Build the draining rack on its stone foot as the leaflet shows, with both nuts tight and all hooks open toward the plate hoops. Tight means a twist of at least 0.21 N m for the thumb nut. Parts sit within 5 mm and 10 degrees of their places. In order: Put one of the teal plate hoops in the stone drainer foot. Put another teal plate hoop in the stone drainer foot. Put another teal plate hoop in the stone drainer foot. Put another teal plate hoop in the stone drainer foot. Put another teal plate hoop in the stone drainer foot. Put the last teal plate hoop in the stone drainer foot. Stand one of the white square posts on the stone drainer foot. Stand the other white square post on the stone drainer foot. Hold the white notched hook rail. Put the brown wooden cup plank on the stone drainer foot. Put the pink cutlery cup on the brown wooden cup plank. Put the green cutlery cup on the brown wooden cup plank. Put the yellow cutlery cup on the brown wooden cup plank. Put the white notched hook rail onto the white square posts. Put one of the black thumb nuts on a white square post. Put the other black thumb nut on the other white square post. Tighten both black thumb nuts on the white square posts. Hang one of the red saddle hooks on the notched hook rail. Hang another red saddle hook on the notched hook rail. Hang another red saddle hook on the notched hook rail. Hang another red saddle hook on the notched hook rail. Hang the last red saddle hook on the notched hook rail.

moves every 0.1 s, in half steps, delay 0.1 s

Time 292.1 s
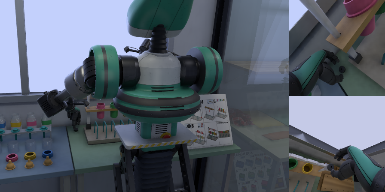C518 R500594647501600502487498599038t515520625i524574626m507574625r490540566l478539559e581569594 L408668623498600501495501400044t515483624i524424625m506424625r490460567l479461560e412598517

hold
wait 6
L500506500
L499514502500498500500t500499500i500501500
L499524502m500501500
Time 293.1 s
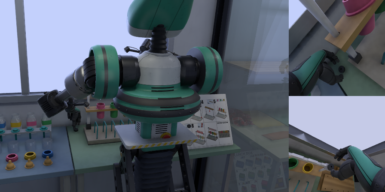C518 R500594647500600502487498599038t515520625i524574626m507574625r490540566l478539559e581570594 L408669623498600501495501400044t515483624i524424625m506424625r490460567l479461560e413599518

L498530501
L500526500
L500514500
L500506500
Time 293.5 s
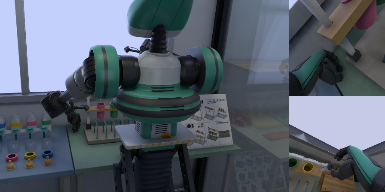C518 R500594647500600502487498599038t515520625i524574626m507574625r490540566l478539559e581570594 L408674623498600501496501400042t515482624i524424625m506425625r490460567l479461560e416600520

hold
hold
Lt500497500i500503500m500503500
Lt500495500i500505500m500505500
Li500505500m500505500
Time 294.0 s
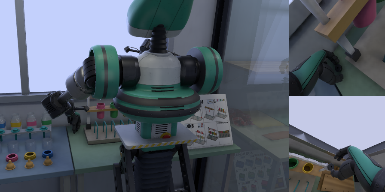C518 R500594647500600502487498599038t515520625i524574626m507574625r490540566l478539559e581569594 L408675623498600501496501400041t515481624i524425625m506425625r490460567l479461560e416600520

Lt500496500i500505500m500505500
Lt500496500i500505500m500505500
Lt500496500i500505500m500505500
Lt500495500i500505500m500505500
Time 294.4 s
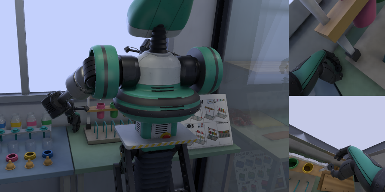C518 R500594647500600502487498599038t515520625i524574626m507574625r490540566l478539559e581570594 L408675623498600501496501400028t515476625i524433625m506433625r490460567l479461560e416600520

Lt500495500i500505500m500505500
Lt500499500i500501500m500505500
Lt500495499i500502499m500501499r500500499
Lt501490497i499504498m500502498r500500497l500499498
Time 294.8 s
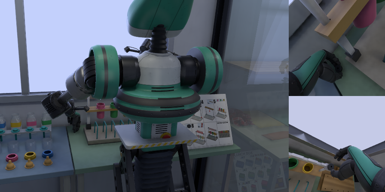C518 R500594647500600502487498599038t515520625i524574626m507574625r490540566l478539559e581570594 L408675623498600501496501400023t515475625i524436626m506437626r490460567l479461560e416600520

Ll501500497
Li499505499m500504499r500500497l501500497
Lr500500497l501500498
Lr500500497l500500498
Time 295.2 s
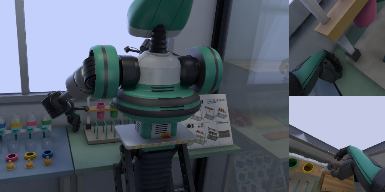C518 R500594647500600502487498599038t515520625i524574626m507574625r490540566l478539559e581570594 L408675623498600501496501400022t515472624i524435625m506436625r491460563l479461557e416600520

Lr500500497l500500498
hold
L500498500r499500497l500499498
L500492500
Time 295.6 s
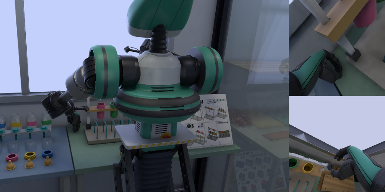C518 R500594647500600502487498599038t515520625i524574626m507574625r490540566l478539559e581570594 L408675623498600501496501400022t515473624i524436626m506436625r490460559l479460554e416600520

L500484500
L498470499r500499499l500499498
L498458499
L498458499
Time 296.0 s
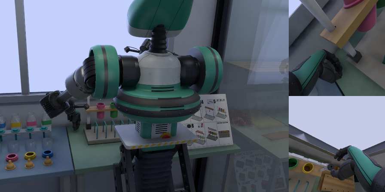C518 R500594647500600502487498599038t515520625i524574626m507574625r490540566l478539559e581570594 L408670623498600501496501400022t515473624i524436626m506436625r490460558l478459552e414599519

L500468500t500492499r500498499
L500482500
hold
hold
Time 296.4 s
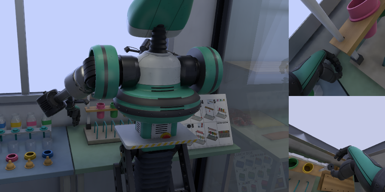C518 R500594647500600502487498599038t515520625i524574626m507574625r490540566l478539559e581569594 L408665623498600501496501400022t515473625i523436625m506436625r490458557l478459551e412598517

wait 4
L502498501
hold
hold
L500500500
R500498500 L500498500
R500488500e492506498 L500488500e502496499
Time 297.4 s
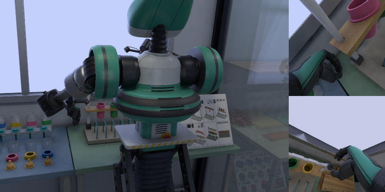C518 R500594647500600502487498599038t515520625i524574626m507574625r490540566l478539559e581569594 L408665623498600501496501400022t515473625i523436625m506436625r490458557l478459551e412598517

R500472500e484508491 L498472499e509486496
R501458498e480498488 L498456499e516476496
R501448498e478488488 L500448500e518470496
R502452499e480484490 L501452498e515470498
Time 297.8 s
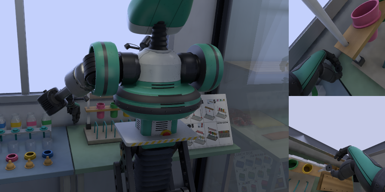C518 R500587647500600502487498599038t515520625i524574626m507574625r490540566l478539559e577569592 L408658624498600501496501400022t515473625i523436625m506436625r490458557l478459551e414593517

R500460500e484482490 L501462498e513470497
R500466500e486480490 L498466499e513468499
R500464500e484480490 L500464500e513468499
R500464500e482482489 L500464500e515470500
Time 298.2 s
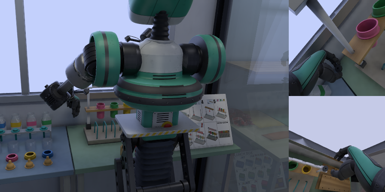C518 R500578647500600502487498599038t515520625i524574626m507574625r490540566l478539559e574565590 L408649623498600501496501400022t515473625i523436625m506436625r490458557l478459551e417587517

R500470500e481488487 L501470498t502491498e516472500
R500484500e481498487 L501482498e518480501
Re486506490
L500502500
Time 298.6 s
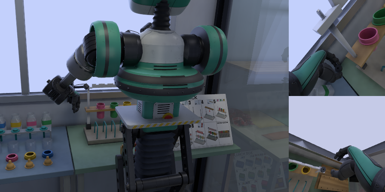C518 R500572647500600502487498599038t515520625i524574626m507574625r490540566l478539559e571564588 L408643623498600501496501400022t516473625i523436626m506436625r490458557l478459551e420582517

hold
hold
L500494500500498500500
L500484500500492500500
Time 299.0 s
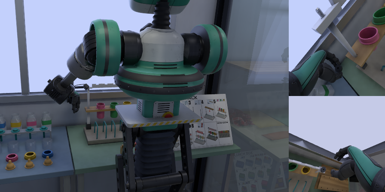C518 R500573647501600502487498599038t515520625i524574626m507574625r490540566l478539559e571565587 L408644623498600501496501400022t516473625i524436626m506437625r490458557l478459551e420583517

L500470500500484500500
L498446499500472500500
L498422499500460500500
L498404499500450500500t500489497m500505498l500499500
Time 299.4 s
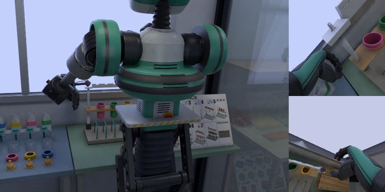C518 R500573647501600502487498599038t515520625i524574626m507574625r490540566l478539559e571565587 L408636623498600501511501401022t516473625i524436626m506437625r490458557l478459551e418582514

L498394499500444500500t500488497i500506499r500499499
L500392500498442501500m499506498
L501392502498442501500i499507498
R500500500498500499500 L506396502498442499500
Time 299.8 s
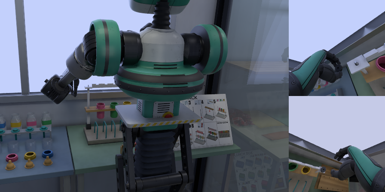C518 R500573647501600502487498599038t515520625i524574626m507574625r490540566l478539559e571565587 L408614623498600500550501413021t515472624i524436626m506437625r490457556l478458551e419581518

L513404499498442499500
L535422495498442499500
L556444492496444501500
R502498499 L571472490496448501500
